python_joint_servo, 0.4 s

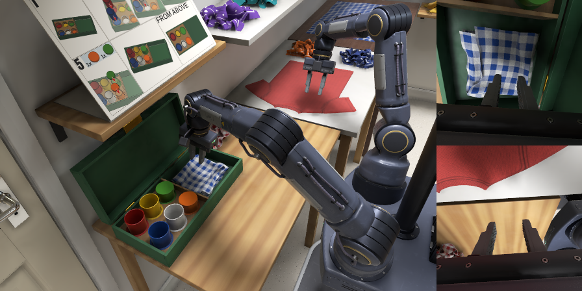R joints -8 17 -54 88 18 86 -137, 371 -397 119, 0 44 -90, -100 -1 0, 41. L joints -10 41 11 70 -32 68 -63, 596 112 98, 19 0 -98, 98 -2 19, 24. Torso joints 331. Base. Camera 93 744 802, 42 -65 -64, -87 -49 -8
right.servo_j([-0.140, 0.296, -0.941, 1.543, 0.313, 1.502, -2.400])
right.gripper.move(0.041)
left.servo_j([-0.183, 0.722, 0.186, 1.215, -0.551, 1.188, -1.103])
left.gripper.move(0.024)
torso.move(0.331)
base.move(0.000, 0.000, 0.000)

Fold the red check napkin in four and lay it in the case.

left.servo_j([-0.202, 0.662, 0.187, 1.275, -0.558, 1.184, -1.077])
